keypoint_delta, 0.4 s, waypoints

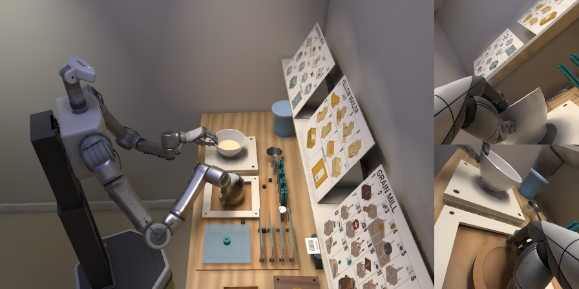R -23 1386 1351, 1 100 1, 54 -2 84, 104, tips 8 -17 129, 25 113 135, 6 113 135, -11 110 131. L -96 1317 1641, 75 65 12, -65 76 -10, 0, tips 18 -44 133, 26 -60 134, 10 -60 135, -11 -47 60. Base. Camera 1432, -4 63 78, 100 6 0

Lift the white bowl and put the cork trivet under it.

R501487500502501504497501497t498508501i499492502m500495500r500495501 L498489500504496501503495501t504469485i497513495m495517490r500501500
